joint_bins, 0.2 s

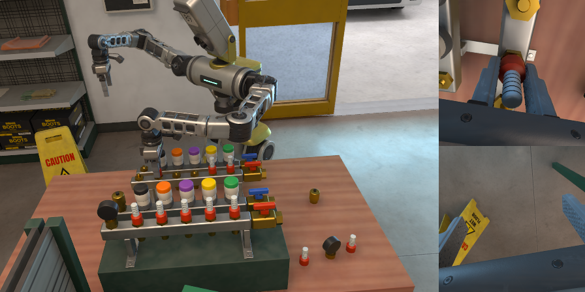R joints 17 103 1 108 -72 103 -121, 320 -440 1098, 0 0 -100, 65 76 0, 110. L joints 90 24 -85 82 -90 95 -171, 498 92 986, 0 0 -100, 75 66 0, 27. Torso joints 413. Base. Camera 1109 989 1759, -61 -58 -54, -67 74 -5

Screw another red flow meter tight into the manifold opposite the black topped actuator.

128 128 128 128 128 128 128 255 128 128 128 128 128 128 126 40 128 128 128 128
